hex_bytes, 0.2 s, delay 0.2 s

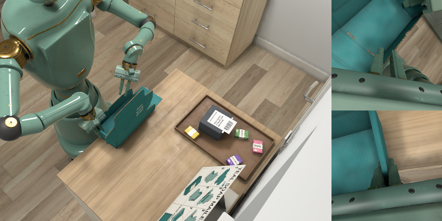R -270 1226 669, 32 91 -25, -61 0 -79, 9. L -179 1158 857, -24 80 -55, -97 -20 14, 15. Base. Camera 2061, 2 84 55, 100 -2 0

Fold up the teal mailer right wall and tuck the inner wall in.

97F8948B68AA7FC67CFFF8036E27A58678B74EDEA8800800800
